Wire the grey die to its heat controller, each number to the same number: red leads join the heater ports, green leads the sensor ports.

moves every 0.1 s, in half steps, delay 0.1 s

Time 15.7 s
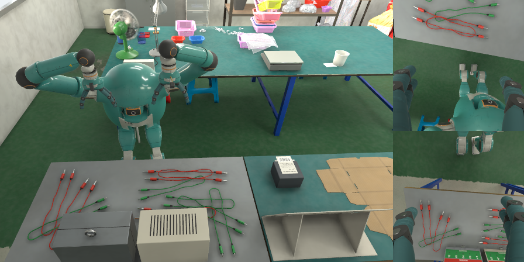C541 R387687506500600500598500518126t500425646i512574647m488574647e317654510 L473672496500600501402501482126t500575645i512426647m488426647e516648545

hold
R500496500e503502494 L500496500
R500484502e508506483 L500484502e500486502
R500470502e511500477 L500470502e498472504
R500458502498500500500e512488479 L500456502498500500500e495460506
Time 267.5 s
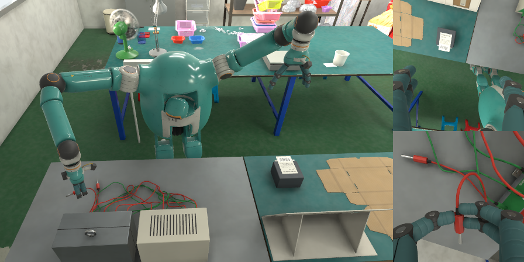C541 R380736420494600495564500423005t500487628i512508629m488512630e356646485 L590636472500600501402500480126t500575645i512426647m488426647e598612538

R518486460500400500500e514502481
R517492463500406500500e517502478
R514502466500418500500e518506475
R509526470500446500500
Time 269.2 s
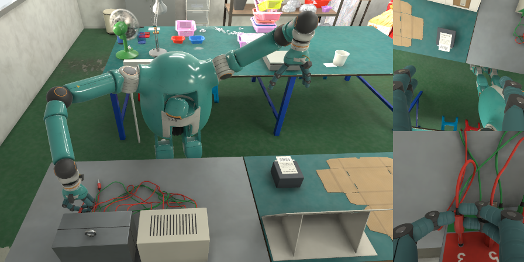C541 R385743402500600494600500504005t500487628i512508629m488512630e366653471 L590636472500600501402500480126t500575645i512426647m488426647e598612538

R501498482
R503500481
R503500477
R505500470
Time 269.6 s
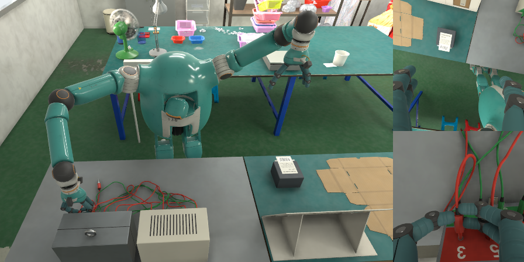C541 R385743399500600494600500504005t500487628i512507629m488512630e368655469 L590636472500600500402500480126t500575645i512426647m488426647e598612538

R505502465
R504500464
R504500464
R505500465
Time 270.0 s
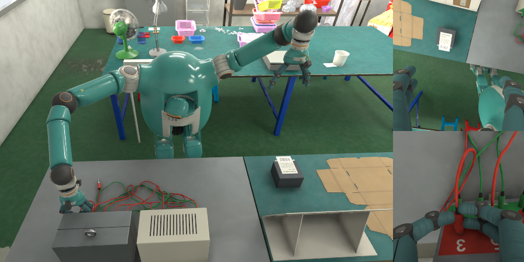C541 R385743395500600494600500505005t500487628i512507629m488512630e371657466 L590636473500600500402500480126t500575645i512426647m488426647e598612538

R504498472
hold
R504498483
R502500490
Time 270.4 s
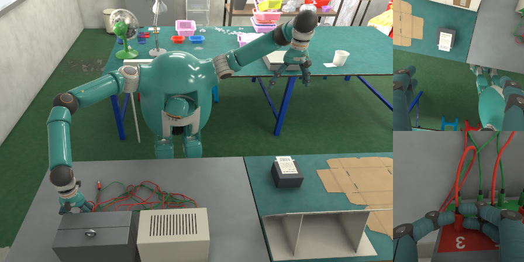C541 R386743395501600494600500505005t500487628i512507630m488512630e372658465 L590636473500600500402500480126t500575645i512426647m488426647e598612538

R503500497
R503500503e501490502
R503500503
hold
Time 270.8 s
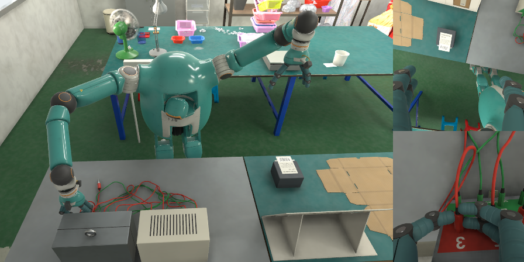C541 R386743395501600493600500504005t500487628i512507630m488512630e371656466 L590636472500600501402500480126t500575645i512426647m488426647e598612538

Rt500524481i500479486m500478486
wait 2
Rt500518487i500486491m500484490
Rt500505496i500499497m500496496
Rt500496500i500509500m500505499
Rt500494501i500511501m500506500
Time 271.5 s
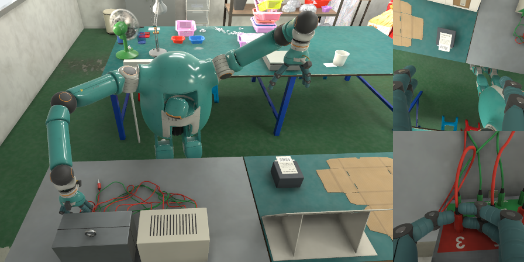C541 R386743395501600493600500504006t500487629i512508630m488512631e371656466 L590636472500600501402500480126t500575645i512426647m488426647e598612538

Ri500511501m500506500
R503500501i500505501m500506501
Rt500499500i500501500m500507501
hold
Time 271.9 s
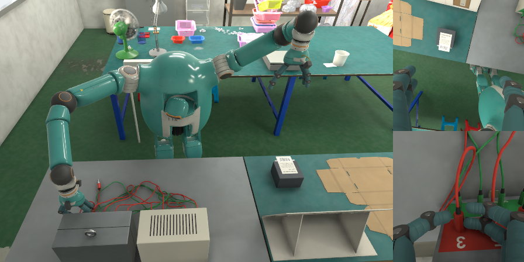C541 R385742395500600493600500504017t500481630i512518631m488514629e371656466 L590636472500600501402500480126t500575645i512426647m488426647e598612538

Rt500501500i500499500m500507502
R504496500
R504484500
R503470503m500506502
R500454515m500501501
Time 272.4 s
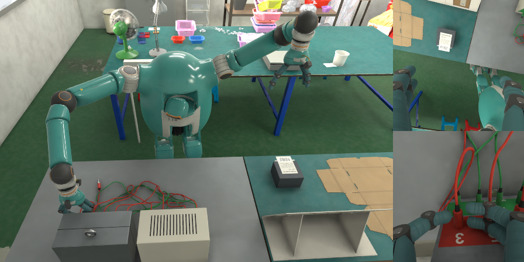C541 R386741395500600494600500504019t500482630i512518631m488519631e371655466 L590636472500600501402500480126t500575645i512426647m488426647e598612538

R498448531502502499500m500497500
R497460538502512499500
R497480540500528500500m500497499
R499498544500554500500
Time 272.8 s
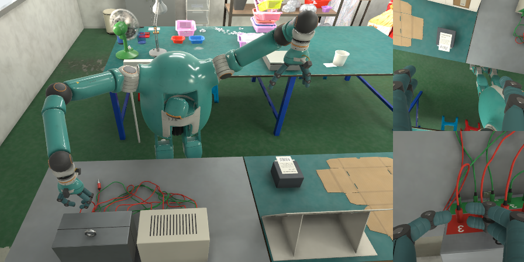C541 R386731400500600494600500500019t500482630i512517631m488519631e366650472 L590636472500600501402500480126t500575645i512426647m488426647e598612538

R497510549500576500500e479480528
R497516555500590500500
R499516559500598500500
R498516562502600499500
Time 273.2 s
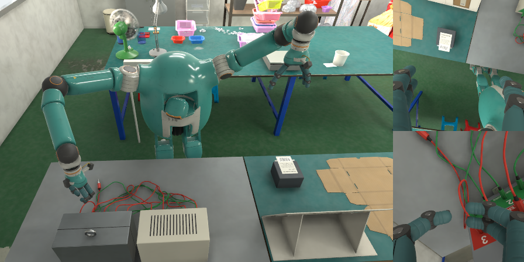C541 R385733413496600494582500443019t500482630i512517631m488518631e361646478 L590636472500600501402500480126t500575645i512426647m488426647e598612538

R497516560502600499500
R497516560500600500500
R497516560500600500500e484494524
R497516560500600500500e486492523
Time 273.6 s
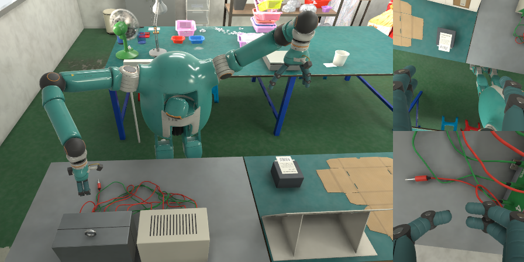C541 R385736426492600498521500402019t500482630i512517631m488518631e357645484 L590636472500600501402500480126t500575645i512426647m488426647e598612538

R499516559500598500500e486496523
R497516560502600499500
R496516558502600499500
R496518558502598499500
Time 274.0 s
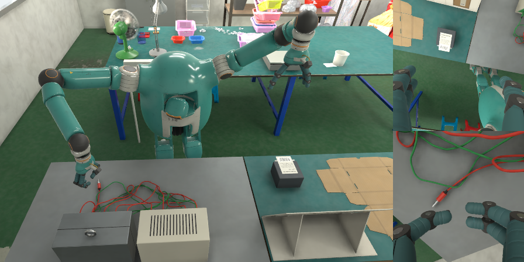C541 R384740439493600504449500414019t500482630i512517631m488518631e353644490 L590636472500600501402500480126t500575645i512426647m488426647e598612538

R497516555500594500500
R498522546502576499500
R501528532502554499500
R499530518503530501500
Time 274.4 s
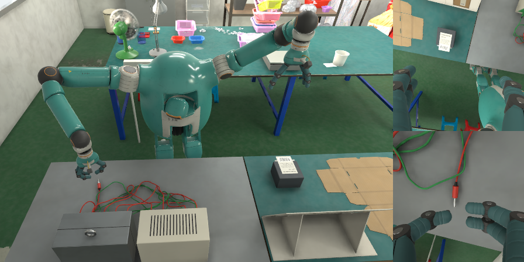C541 R384744450497600508408500460019t500482630i512517631m488518631e350645496 L590636472500600501402500480126t500575645i512426647m488426647e598612538

R500524504500512500500
R500514500
hold
hold
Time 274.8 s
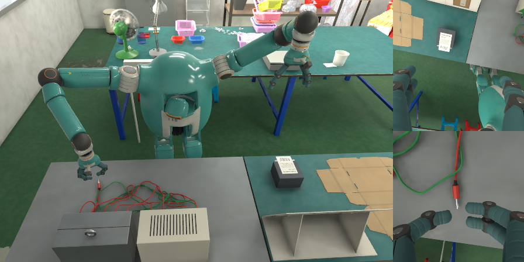C541 R384748452497600508405500469019t500482630i512517631m488518631e350646495 L590636472500600501402500480126t500575645i512426647m488426647e598612538

hold
R501508497
R504518494
R508538488e517508463
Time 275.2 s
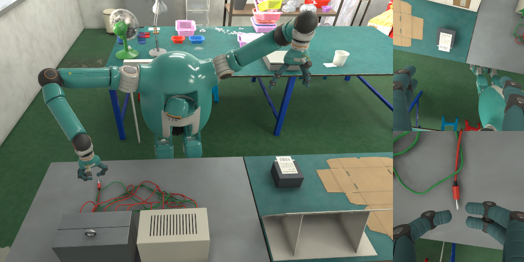C541 R384749452497600508405500468019t500482630i512517631m488518631e350646495 L590636472500600501402500480126t500575645i512426647m488426647e598612538

R509556481
R510560483
R508554488
R504540494
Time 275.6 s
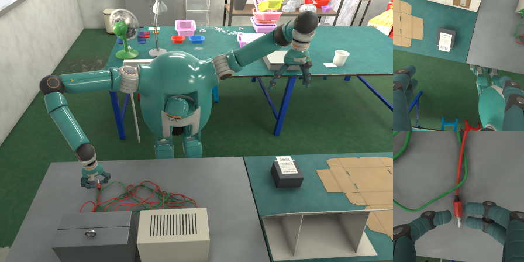C541 R386759449497600509405500468019t500482630i512517631m488518631e354650486 L590636472500600501402500480126t500575645i512426647m488426647e598612538

R501530497
R500520500
R500512500
hold
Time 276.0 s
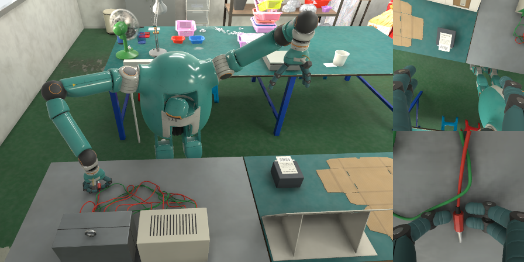C541 R387767448497600509405500468018t500482630i512517630m488518631e357653482 L590636472500600501402500480126t500575645i512426647m488426647e598612538

hold
Rt500503500i500497501m500496500
Rt500504500i500496501m500495500
Rt500504500i500496501m500495500
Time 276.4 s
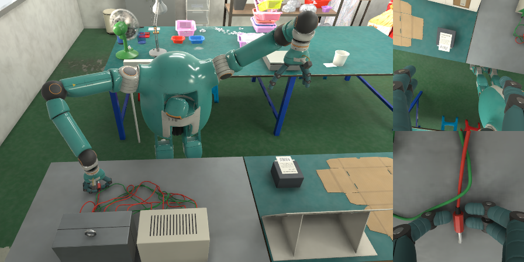C541 R387767448497600508405500468017t500482630i512517630m488517631e357653482 L590636472500600501402500480126t500575645i512426647m488426647e598612538

Rt500504500i500496501m500495500
Rt500498500i500496501m500500499
Ri500496501m500501500
Ri500496501
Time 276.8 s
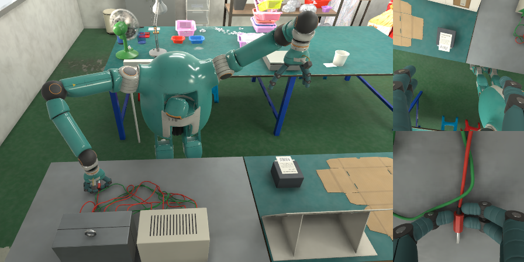C541 R387767448497600508405500468011t500485630i512512630m488514631e357653482 L590636472500600501402500480126t500575645i512426647m488426647e598612538

Ri500496501
Ri500498501
Rt500511495i500494497m500492496
Rt500520487i500487491m500484490
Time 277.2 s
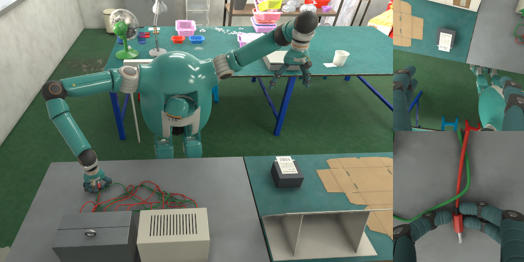C541 R386767448497600508405500468011t500483629i512509630m488514631e356653482 L590636472500600501402500480126t500575645i512426647m488426647e598612538

Rt500526481i500481486m500478486
hold
R500494500t500522483
R500484500t500522483
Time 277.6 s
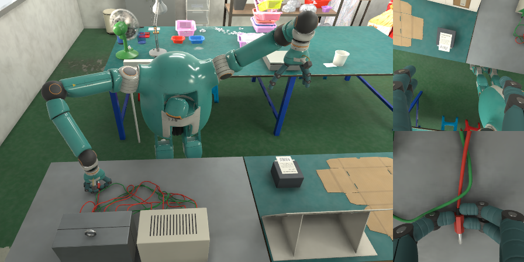C541 R387767448497600508405500468005t500488627i512508629m488513630e357653482 L590636472500600501402500480126t500575645i512426647m488426647e598612538

R500464500i500480487
R500452500
R500460500
R500476500
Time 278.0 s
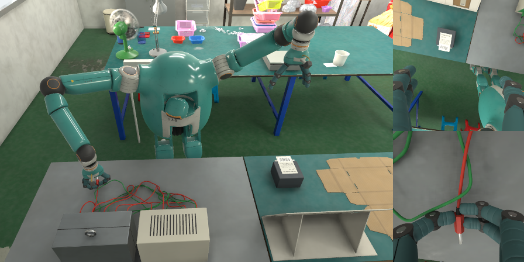C541 R387760448497600508405500468005t500488628i512509629m488513630e355650485 L590636472500600501402500480126t500575645i512426647m488426647e598612538

R500490500
hold
hold
hold
R500480500
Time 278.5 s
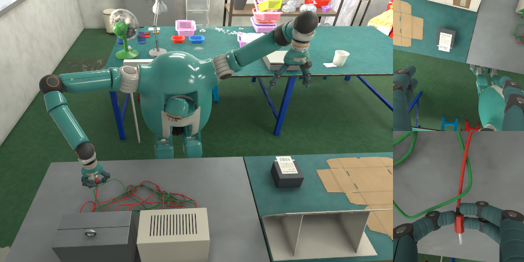C541 R387757448497600508405500468005t500488628i512509629m488513630e354649487 L590636472500600501402500480126t500575645i512426647m488426647e598612538

R500458500501498502500
R508446499500494500500
R519448494500484500500
R545464483500460500500e517486478
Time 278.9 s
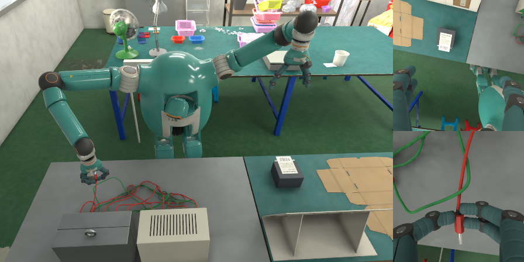C541 R387749448497600508406500466005t500488628i512509629m488513630e352647490 L590636472500600501402500480126t500575645i512426647m488426647e598612538

R573480473500434500500e536490448
R596486466501416502500
R606486464500406500500
R608486463500404500500
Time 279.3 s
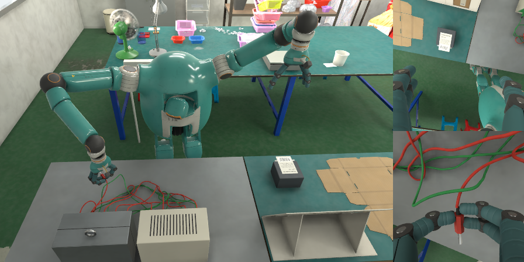C541 R401744442493600506430500429005t500488628i512509629m488513630e359645481 L590636472500600501402501480126t500575645i512426647m488426647e598612538

R607484461500404500500e572498433
R607484461499404498500e578498437
R608484463499402498500e577498446
R608486463500402500500e577504450
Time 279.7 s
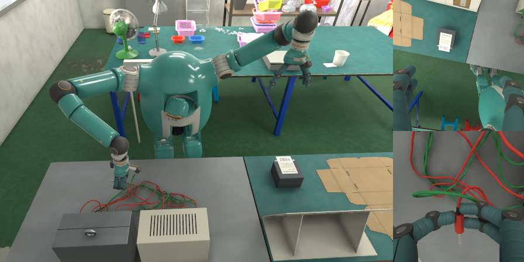C541 R425740433492600501495500400005t500488628i512509630m488513630e375645466 L590636472500600501402501480126t500575645i512426647m488426647e598612538

R609482460499402498500e577504457
R606488464499402498500e579510460
R605484462499402498500e577510467
R607482461500402500500e582512472
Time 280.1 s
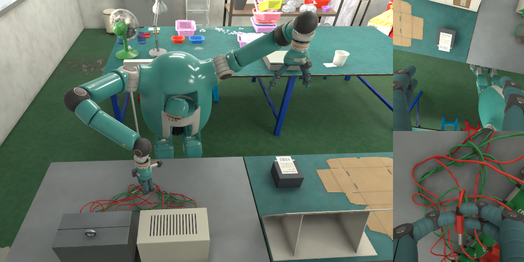C541 R448738425494600495564500423005t500488627i512509630m488513630e392646456 L590636472500600501402501480126t500575645i512426647m488426647e598612538

R604488463500406500500e581518476
R594494465500414500500e575522481
R577504467500426500500e565526485
R549526473499452498500e547532489
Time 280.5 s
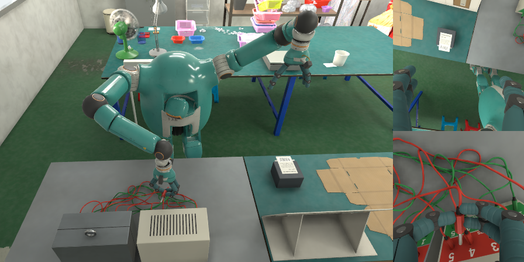C541 R471735416498600493598501482005t500488627i512509630m488513630e409650451 L590636472500600501402500480126t500575645i512426647m488426647e598612538

R525542476499478498500
R508538483497492499500
R501526491
R498512496
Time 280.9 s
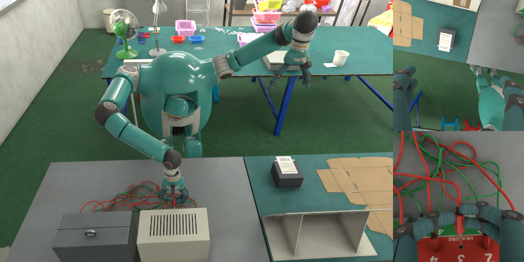C541 R478741411500600493600500505005t500488627i512509630m488513630e417657449 L590636472500600501402500480126t500575645i512426647m488426647e598612538

R500504500500500500500
R500500500
hold
hold
R500500494502500499500
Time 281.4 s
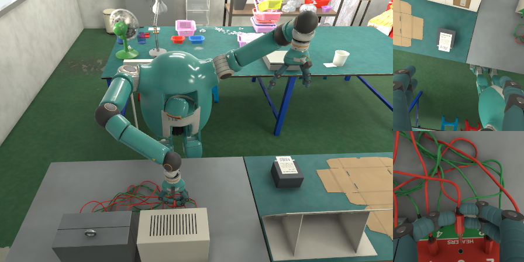C541 R478743411500600493600500506005t500488627i512509630m488513630e417658449 L590636472500600501402500480126t500575645i512426647m488426647e598612538

R501500487504500500500
R502500480
R502498475503500501500
R501500476503500501500
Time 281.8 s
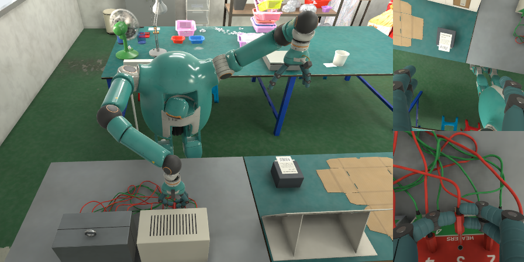C541 R478743407500600495600500506005t500488627i512509630m488513630e419659449 L590636472500600501402500480126t500575645i512426647m488426647e598612538

R500500480
R501500482
R500498480
R502500475
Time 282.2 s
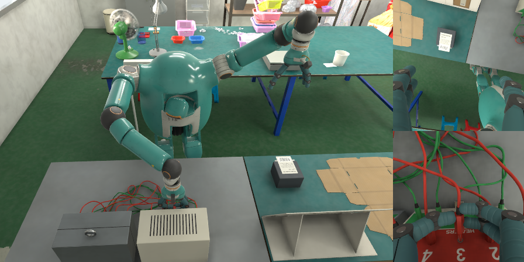C541 R478743403500600497600500506005t500488627i512509630m488513630e422661449 L590636472500600501402500480126t500575645i512426647m488426647e598612538

R504500468
R505502465
R503502462
R503502462
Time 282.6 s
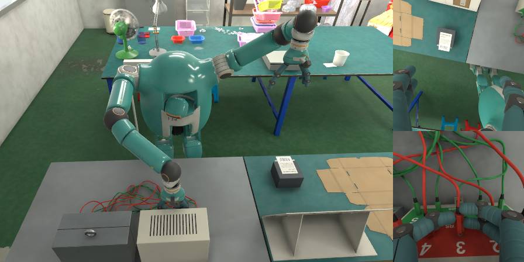C541 R478743400500600497600500507005t500488628i512508630m488512630e425663449 L590636473500600500402500480126t500575645i512426647m488426647e598612538

R501502462t500523482i500479486m500478485
R502502469
R502500473
R500502480
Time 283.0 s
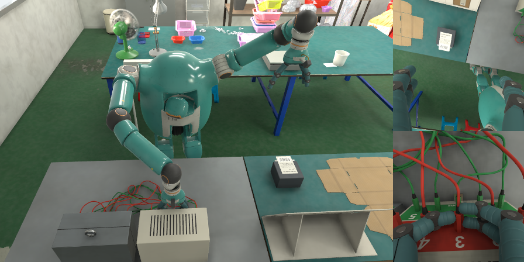C541 R478743398500600497600500506005t500488628i512508630m488512631e427664449 L590636473500600500402500480126t500575645i512426647m488426647e598612538

R500502489
R500502496e500490500
R501504502
R502504504
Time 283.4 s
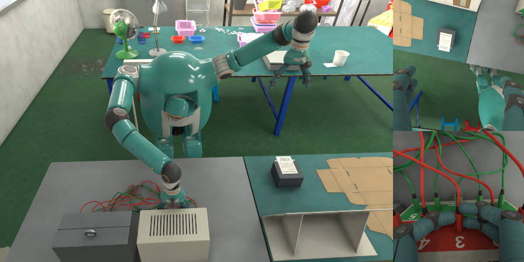C541 R478743398500600496600500506005t500488628i512508630m488512631e426663449 L590636472500600501402500480126t500575645i512426647m488426647e598612538

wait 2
R501502502t500522483i500480486m500479485
Rt500512492i500491493m500488492
R500500500t500498500i500505498m500501497
R500496500t500491502i500511500m500507499
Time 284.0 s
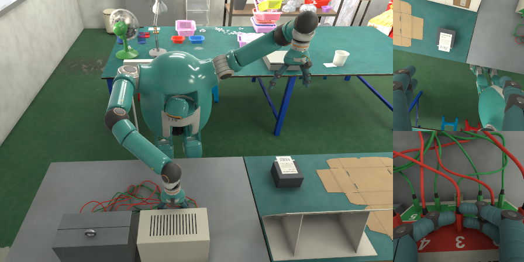C541 R478743398500600496600500505005t500488628i512509631m488512632e425662449 L590636472500600501402500480126t500575645i512426647m488426647e598612538

R502484499t500490503i500511500m500508499
R501470502t500490502m500508500
R498456516t500496500i500503500m500504500
R497446534t500500499m500501500
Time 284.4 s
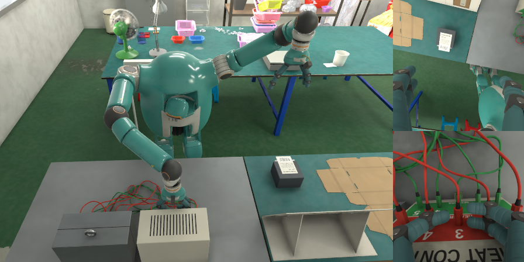C541 R479738399500600496600500506024t500478630i512519630m488520630e425661449 L590636472500600501402500480126t500575645i512426647m488426647e598612538

R497446540t500502499m500499500
R497448540e473454507
R497436549e470446511
R497420560e465440515
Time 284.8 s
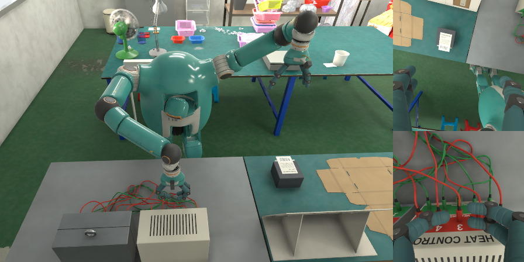C541 R478726408500600495600500506023t500479629i512520630m488520630e419651450 L590636472500600501402500480126t500575645i512426647m488426647e598612538

R497416564e466442517
R496424558e472452516
R497448540e483468511
R498474520
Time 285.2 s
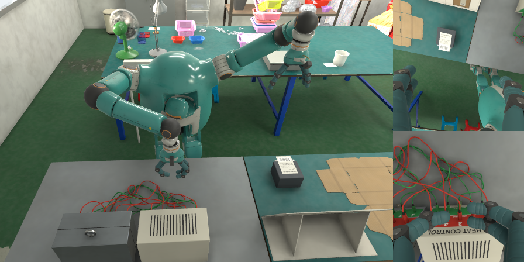C541 R478709420500600495600500506023t500480629i512520630m488520630e411639453 L590636472500600501402500480126t500575645i512426647m488426647e598612538

R499492507
hold
hold
hold
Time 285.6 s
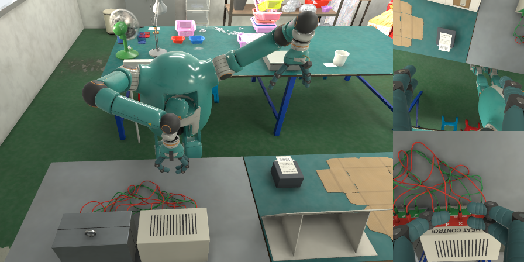C541 R477707422500600496600500506023t500480629i512520630m488520630e410637454 L590636472500600501402500480126t500575645i512426647m488426647e598612538

hold
hold
R500500500
hold
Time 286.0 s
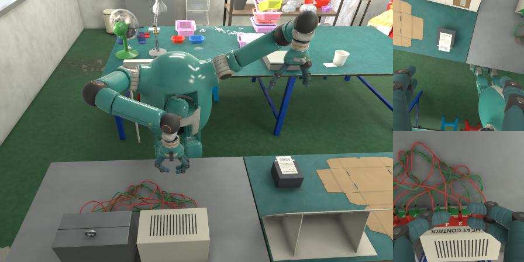C541 R477707422500600496600500506023t500480629i512520630m488520630e410637454 L590636472500600501402500480126t500575645i512426647m488426647e598612538

hold
hold
hold
hold
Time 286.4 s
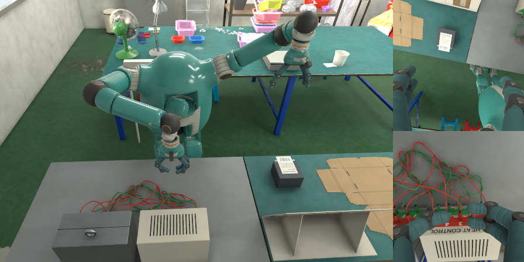C541 R477707422500600496600500506023t500480629i512520630m488520630e410637454 L590636472500600501402500480126t500575645i512426647m488426647e598612538

done
